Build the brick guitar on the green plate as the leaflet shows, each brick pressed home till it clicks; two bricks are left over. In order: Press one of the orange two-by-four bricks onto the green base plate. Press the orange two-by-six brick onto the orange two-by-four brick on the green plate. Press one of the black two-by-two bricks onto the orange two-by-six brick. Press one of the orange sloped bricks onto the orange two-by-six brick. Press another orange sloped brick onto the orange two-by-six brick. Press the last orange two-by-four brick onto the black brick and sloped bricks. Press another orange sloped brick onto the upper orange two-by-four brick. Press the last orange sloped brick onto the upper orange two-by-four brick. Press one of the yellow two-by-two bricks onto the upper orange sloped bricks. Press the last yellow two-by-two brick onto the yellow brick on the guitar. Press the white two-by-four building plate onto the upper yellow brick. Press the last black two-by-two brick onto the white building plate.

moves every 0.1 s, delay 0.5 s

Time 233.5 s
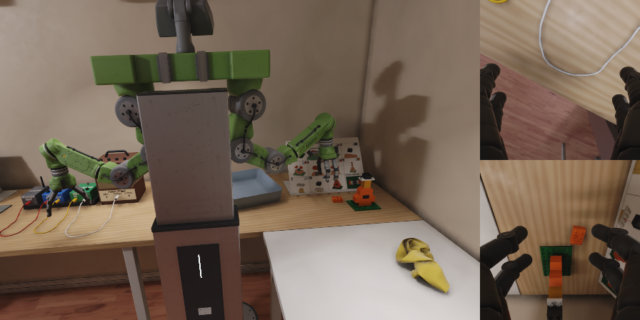C518 R601620548511599501491500600070t518457647i518543647m482543646r482457646e530588516 L314629509500600500582500557126t518574647i518426647m482426647r482574647e386591500

hold
hold
hold
hold
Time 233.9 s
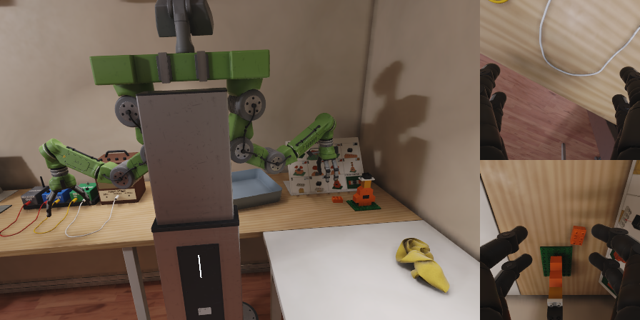C518 R601621547511599501491500600070t518457647i518543647m482543646r482457646e530588516 L314629509500600500582500557126t518574647i518426647m482426647r482574647e386591500

hold
hold
hold
hold
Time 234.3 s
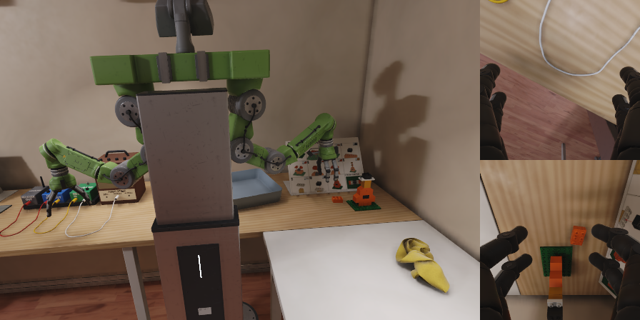C518 R601621547511599501491500600070t518457647i518543647m482543646r482457646e530588516 L314629509500600500582500557126t518574647i518426647m482426647r482574647e386591500

hold
hold
hold
hold
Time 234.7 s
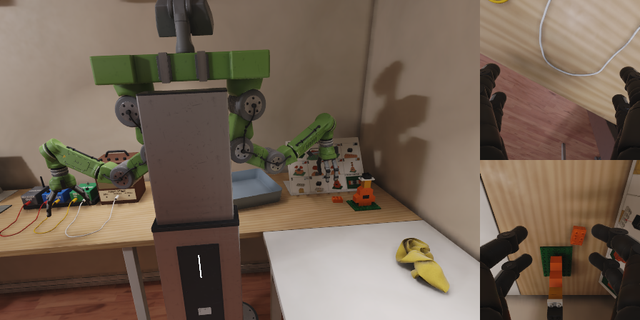C518 R601621547511599501491500600070t518457647i518543647m482543646r482457646e530588516 L314629509500600500582500557126t518574647i518426647m482426647r482574647e386591500

done
